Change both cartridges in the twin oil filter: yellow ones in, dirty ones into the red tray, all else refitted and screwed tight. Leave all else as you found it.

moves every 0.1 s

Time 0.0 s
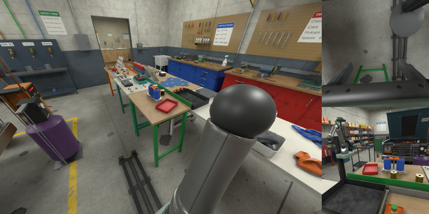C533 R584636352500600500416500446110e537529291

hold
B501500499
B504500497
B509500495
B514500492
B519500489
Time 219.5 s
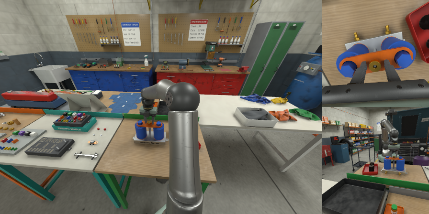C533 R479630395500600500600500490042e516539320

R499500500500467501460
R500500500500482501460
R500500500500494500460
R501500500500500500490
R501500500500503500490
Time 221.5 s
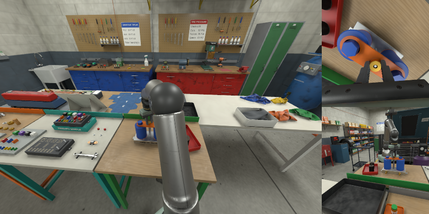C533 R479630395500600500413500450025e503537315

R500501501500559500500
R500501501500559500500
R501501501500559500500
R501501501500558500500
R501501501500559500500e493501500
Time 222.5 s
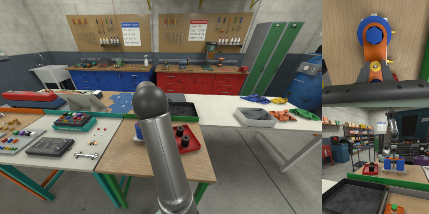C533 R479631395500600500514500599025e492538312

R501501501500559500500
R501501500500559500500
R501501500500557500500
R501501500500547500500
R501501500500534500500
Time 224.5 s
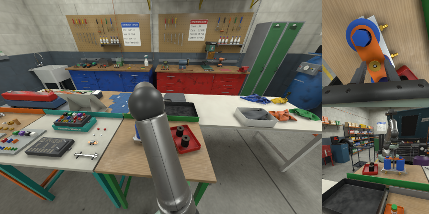C533 R479631395500600500530500595042e491539312

R500500500500441500500
R500500500500441500500
R500500500500441500500
R500500500500441500500
R500500500499442500500
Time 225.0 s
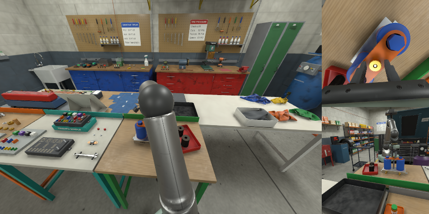C533 R479631395500600500427500569042e497538313

R500500500499441500500
R500500500500441500500
R500500500500441501500
R500500500500441500500
R500501500500441500500
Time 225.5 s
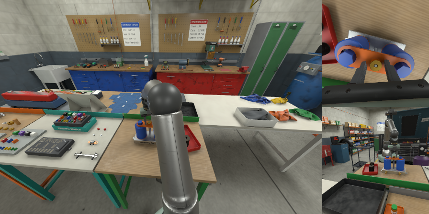C533 R479631395500600500407500464042e502537315

R500500499500441500500
R500500500500441500500
R500500500500442500500
R500500500500441500500
R500500500500441500500
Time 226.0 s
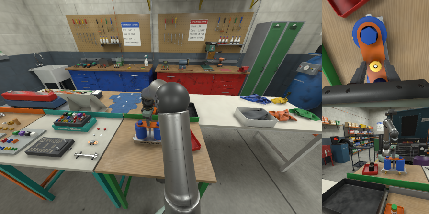C533 R479631395500600500492500400042e508538317

R500500500500441500500
R500500500500441500500
R500500500500442500500
R500500500500441500500
R500500500500441500500
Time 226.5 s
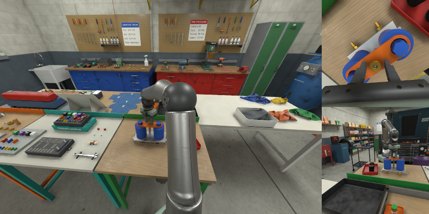C533 R479631395500600500586500449042e514538319

R501500500500443500500
R500500500500454500500e514503505
R500500500500467500460
R500500500500482501460
R500500500500494501466
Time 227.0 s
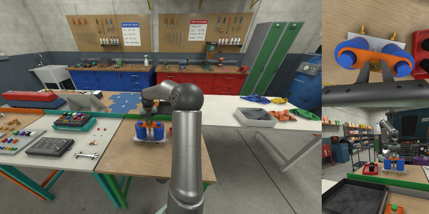C533 R479631395500600500598500520025e519540321

hold
R501500500500503500500
R501500500500513500500
R501500500500525500500
R501500500500540500500
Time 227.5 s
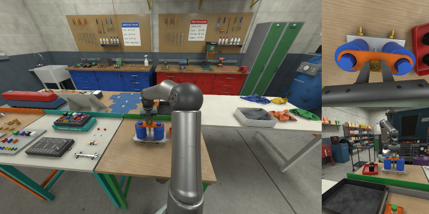C533 R479631395500600500600500504025e518539321

R501500500500552500500
R501500500500558500500
R501500500500558500500
R500500500500558500500
R500500500500558500500
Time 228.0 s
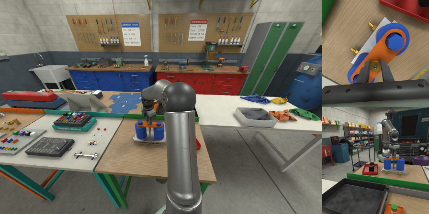C533 R479631395500600500553500415025e512538318

R500500500500557500500
R500500500500557500500
R500500501500558500500
R500500501500558500500
R500501501500557500500
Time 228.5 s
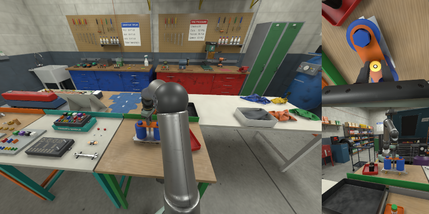C533 R479631395500600500449500414025e506537316

R500501501500557500500
R500501501500557500500
R500501501500557500500
R501501501500558500500
R501501501500557500500
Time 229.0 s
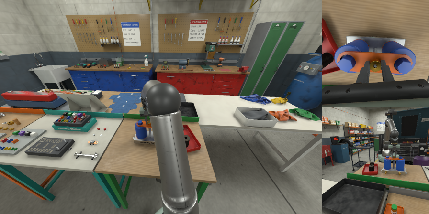C533 R479631395500600500400500494025e500537315

R501501501500557500500
R501501501500558500500
R501501501500557500500
R501501501500557500500
R501501501500557500500
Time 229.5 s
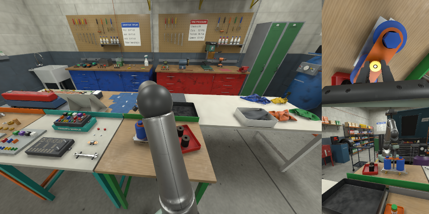C533 R479631395500600500458500591025e495538313

R501501501500557500500
R501501501500558500500
R501501501500558500500
R501501501500557500500
R501501500500557500500
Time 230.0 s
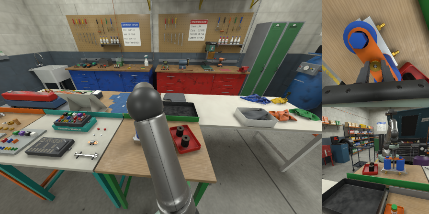C533 R479631395500600500561500579025e488539312

R501501500500558500500
R501501500500555500500
R501502500499543500500e476510498
R501502500499531500500e457520496
R501501500500520499500e456521495
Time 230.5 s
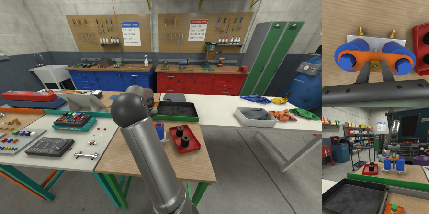C533 R479631395499600499600501504026e475544310

R501501501501510499500
hold
R501501500
hold
R501501500499501500524
hold
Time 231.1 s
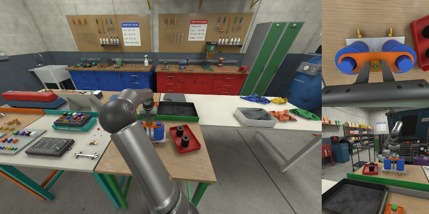C533 R479631395500600500600500497026e470547309

hold
hold
R499499500
R500496500e497501498
R500491500e497500497
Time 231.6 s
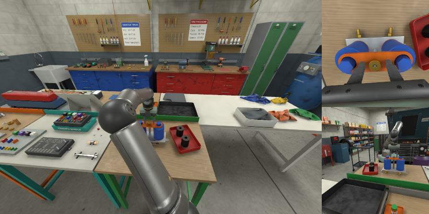C533 R479630395500600500600500496050e469547309

R500486500e498499496
R501477495500491500540e499496490
R504464486500476500500e508486480
R507458476500465500500e522475471
R511461468500462500500
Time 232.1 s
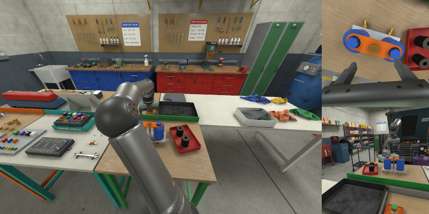C533 R481615390500600500596500527090e473541301

R510471469500467500500
R508481476500477500500
R505490486500487500500
hold
hold
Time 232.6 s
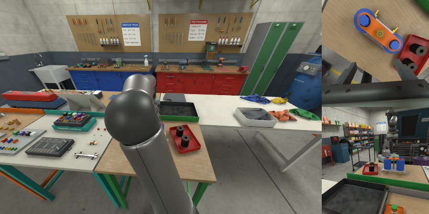C533 R484606379500600501579500561090e487531289

hold
hold
hold
R500500500
hold
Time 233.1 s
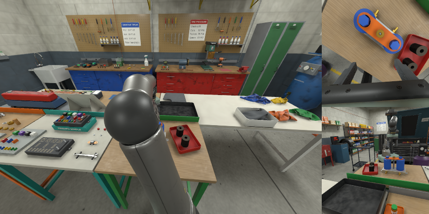C533 R484606379500600500580500561090e486532289

hold
hold
hold
hold
hold
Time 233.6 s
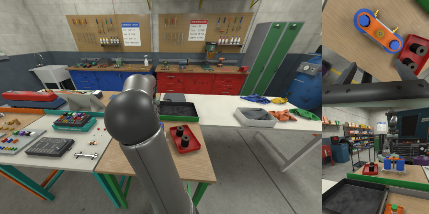C533 R484606379500600500580500561090e486532289

done
